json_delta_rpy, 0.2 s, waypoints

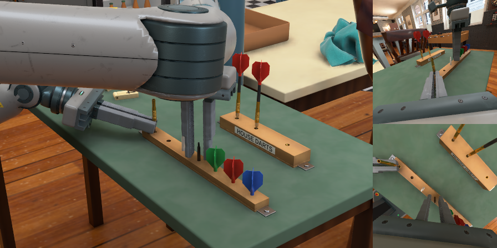R 636 -144 886, 0 -1 -100, 68 -74 1, 24. L 608 11 881, 77 -59 -26, -61 -80 1, 6. Base. Camera 156 -1024 1432, 41 80 -44, 88 -47 -2

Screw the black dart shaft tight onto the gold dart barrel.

{"right": {"position": {"x": -0.1, "y": 0.2, "z": -2.6}, "rotation": {"roll": 0.0, "pitch": -0.1, "yaw": -0.1}}, "left": {"position": {"x": 0.4, "y": 0.1, "z": -0.3}, "rotation": {"roll": 0.0, "pitch": -0.1, "yaw": 0.0}, "grip": 0.00}}
